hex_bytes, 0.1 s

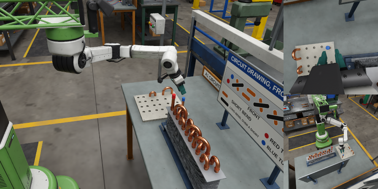R 245 678 1086, 43 89 13, 29 0 -96, 29. Base. Camera 856, 1 55 84, 100 -2 0

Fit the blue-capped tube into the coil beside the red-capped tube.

7FE7D6890800800800B15800800800
